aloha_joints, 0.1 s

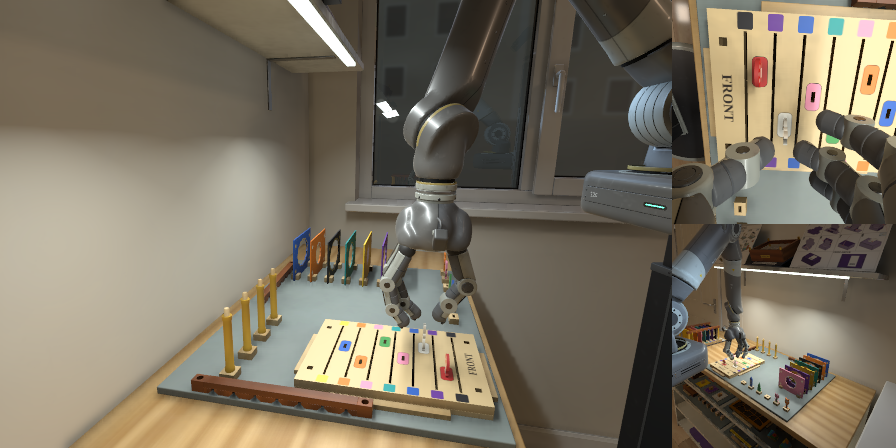R joints 12 34 23 125 -40 30 43, 487 64 104, 1 -1 -100, 97 -24 1, 16, tips 0 -21 176, 30 37 178, 0 19 178, -30 37 178. Torso joints 834. Base. Camera 652 612 361, -3 -98 -21, -100 3 1
[0.207, 0.600, 0.407, 2.179, -0.691, 0.526, 0.748, 0.11, 0.000, -0.021, 0.176, 0.030, 0.037, 0.178, 0.000, 0.019, 0.178, -0.030, 0.037, 0.178, 0.834, 0.000, 0.000, 0.000]

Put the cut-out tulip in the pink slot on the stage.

[0.258, 0.566, 0.436, 2.198, -0.676, 0.550, 0.701, 0.11, 0.000, -0.021, 0.176, 0.030, 0.037, 0.178, 0.000, 0.019, 0.178, -0.030, 0.037, 0.178, 0.833, 0.000, 0.000, 0.000]
